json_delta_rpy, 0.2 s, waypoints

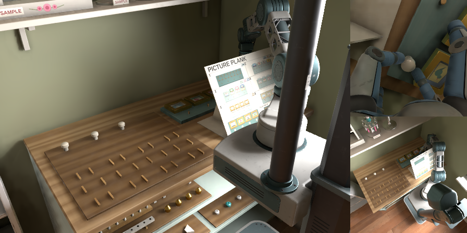R 546 -382 50, 0 0 -100, 95 -31 0, 26, tips 0 -23 156, 98 0 156, 0 22 156, -97 0 156. Base. Camera -375 694 645, 72 -51 -48, -59 -80 -4

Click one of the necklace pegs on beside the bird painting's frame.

{"arm": {"position": {"x": 1.5, "y": 9.2, "z": 16.3}, "grip": 0.25, "thumb": {"thumb_x": 0.0, "thumb_y": -6.4, "thumb_z": 1.1}, "index": {"index_x": 14.0, "index_y": 0.0, "index_z": -8.0}, "middle": {"middle_x": 0.0, "middle_y": 7.5, "middle_z": 1.1}, "ring": {"ring_x": -14.0, "ring_y": 0.0, "ring_z": -7.5}}}
